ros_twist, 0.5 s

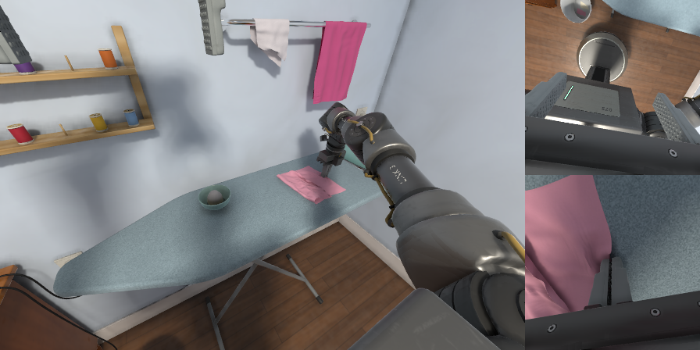R 612 -621 893, 10 5 -99, 3 -100 -5, 2. L 313 -39 1390, 0 0 -100, 0 -100 0, 110. Camera 126 -42 1392, 71 -39 -58, -48 -88 0

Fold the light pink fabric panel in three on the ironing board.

right_twist: {linear: {x: -0.004, y: 0.028, z: 0.032}, angular: {x: -0.47, y: -0.04, z: 0.00}}
right_gripper: {position: 0.002}
left_twist: {linear: {x: 0.000, y: 0.000, z: 0.000}, angular: {x: 0.00, y: 0.00, z: 0.00}}
left_gripper: {position: 0.110}
